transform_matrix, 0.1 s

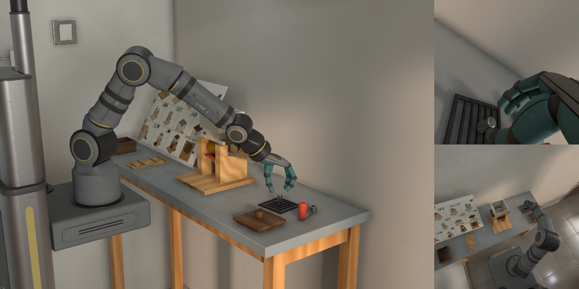R 476 -294 56, 6 -3 -100, 92 -39 7, 30, tips 12 18 105, 20 60 105, 5 61 105. Base. Camera -492 -1412 610, 54 79 -28, 83 -56 -1
matrix: 0.394 0.917 0.060 0.476 0.919 -0.393 -0.028 -0.294 -0.002 0.066 -0.998 0.056; gripper: 0.030; thumb: 0.012 0.018 0.105; index: 0.020 0.060 0.105; middle: 0.005 0.061 0.105
base: 0.000 0.000 0.000

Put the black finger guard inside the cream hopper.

matrix: 0.394 0.917 0.060 0.477 0.919 -0.393 -0.028 -0.295 -0.002 0.066 -0.998 0.035; thumb: 0.013 0.018 0.105; middle: 0.005 0.060 0.105
